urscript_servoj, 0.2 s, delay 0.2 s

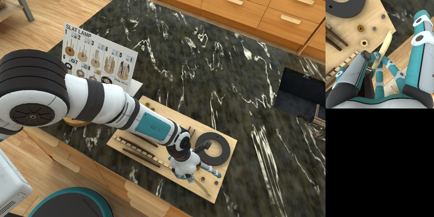R joints 33 49 94 -37 25 165, 558 -402 135, 9 -36 -93, -97 -24 0, 4, tips 0 -10 147, 102 -33 138, 6 8 147, -7 8 147, -102 -33 137. Torso joints 913. Base. Camera 268 -444 954, 45 32 -83, 66 -75 7
servoj([0.5824, 0.8628, 1.6367, -0.6388, 0.4332, 2.8776])
rq_move(248)
set_thumb([0.000, -0.010, 0.147])
set_index([0.102, -0.033, 0.138])
set_middle([0.006, 0.008, 0.147])
set_ring([-0.007, 0.008, 0.147])
set_little([-0.102, -0.033, 0.137])
set_torso([0.913])
set_base([0.000, 0.000, 0.0000])

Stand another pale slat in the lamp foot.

servoj([0.6113, 0.7707, 1.5711, -0.2523, 0.6492, 2.4581])
rq_move(255)
set_thumb([0.000, -0.004, 0.143])
set_index([0.095, -0.031, 0.142])
set_middle([0.001, 0.003, 0.143])
set_ring([-0.003, 0.003, 0.144])
set_little([-0.096, -0.031, 0.141])
set_base([0.000, 0.000, 0.0001])
